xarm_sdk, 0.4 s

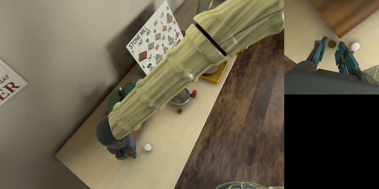R 727 127 46, 0 -1 -100, -75 -66 1, 35. Camera 526 183 675, 41 -41 -82, -80 -58 -12
arm.set_servo_cartesian([727.1, 126.7, 46.1, 179.6, -0.3, -49.0])
arm.set_gripper_position(267)

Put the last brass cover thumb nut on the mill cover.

arm.set_servo_cartesian([728.0, 124.6, 22.0, 179.6, -0.2, -48.8])
